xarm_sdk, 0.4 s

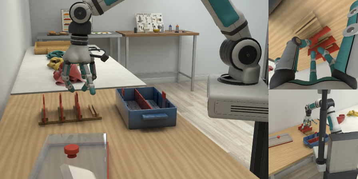R 611 201 986, 8 4 -100, 88 47 8, 29, tips 0 -23 146, 113 -36 129, 13 18 146, -13 18 147, -113 -37 129. Base. Camera 196 1197 1262, 20 -94 -26, -98 -21 0
arm.set_servo_cartesian([611.0, 200.5, 986.3, 175.1, 0.2, 117.9])
arm.set_gripper_position(154)
arm.move_thumb(0.0, -22.5, 146.5)
arm.move_index(112.6, -36.5, 129.1)
arm.move_middle(13.2, 17.7, 146.5)
arm.move_ring(-13.3, 17.9, 146.6)
arm.move_little(-112.9, -36.6, 129.1)
base.move(0.0, 0.0, 0.0)

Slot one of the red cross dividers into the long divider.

arm.set_servo_cartesian([611.5, 201.1, 982.2, 175.0, 0.2, 117.9])
arm.set_gripper_position(131)
arm.move_thumb(0.0, -19.5, 146.5)
arm.move_index(112.3, -36.3, 129.4)
arm.move_middle(11.2, 15.2, 146.5)
arm.move_ring(-11.3, 15.4, 146.6)
arm.move_little(-112.9, -36.5, 129.3)
base.move(0.1, 0.0, 0.0)
